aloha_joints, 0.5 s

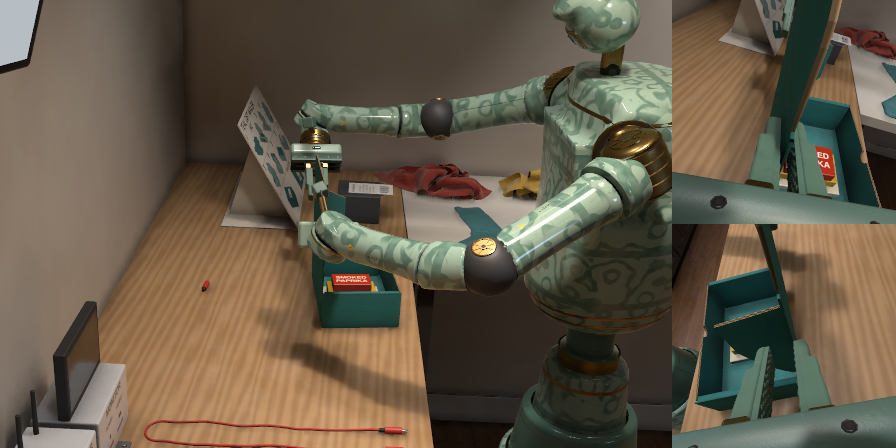R joints 69 31 -52 48 147 -107 -52, 579 -192 189, -8 81 -58, 99 10 0, 18. L joints 64 30 -68 72 144 -58 -59, 560 24 187, 8 -93 -35, -100 -9 0, 8. Torso joints 400. Base. Camera 549 1679 874, -1 -93 -37, -100 -1 4
[1.121, 0.518, -1.184, 1.254, 2.508, -1.009, -1.037, 0.07, 1.200, 0.540, -0.911, 0.841, 2.560, -1.866, -0.914, 0.17, 0.400, 0.000, 0.000, 0.000]

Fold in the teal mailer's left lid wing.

[1.121, 0.519, -1.185, 1.252, 2.510, -1.011, -1.035, 0.00, 1.200, 0.541, -0.911, 0.845, 2.562, -1.867, -0.911, 0.17, 0.400, 0.000, 0.000, 0.000]
